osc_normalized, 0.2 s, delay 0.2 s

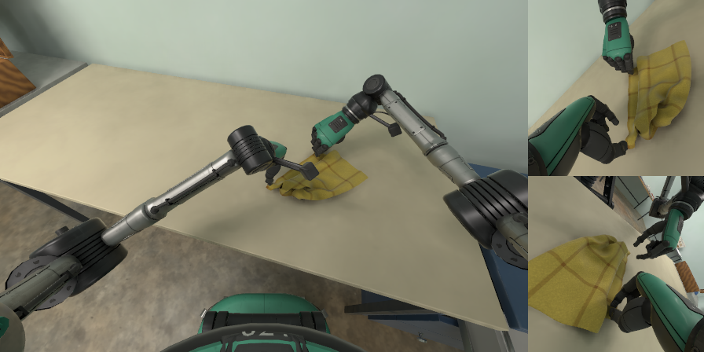R 569 -176 795, 20 13 -97, -56 83 0, 0, tips 13 40 123, 17 53 123, 7 45 62, -10 43 56, -22 42 51. L 460 -25 826, 1 2 -100, -93 38 0, 18, tips 15 -23 125, 15 -70 126, 6 -43 74, -10 -40 66, -21 -39 60. Base. Head 0 45. Camera 148 0 1254, 59 0 -81, 0 -100 0

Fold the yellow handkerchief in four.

[0.000, 0.000, 0.000, 0.000, 0.000, 0.000, 1.00, 0.000, 0.000, 0.000, 0.000, 0.000, 0.000, 0.000, 0.000, 0.000, 0.000, 0.000, 0.000, 0.000, 0.000, 0.000, -0.018, 0.006, -0.013, -0.002, -0.005, 0.202, 0.61, 0.000, 0.000, 0.000, 0.000, 0.000, 0.000, 0.000, 0.000, 0.000, 0.000, 0.000, 0.000, 0.000, 0.000, 0.000, 0.000, 0.000, 0.000, 0.000, 0.000]
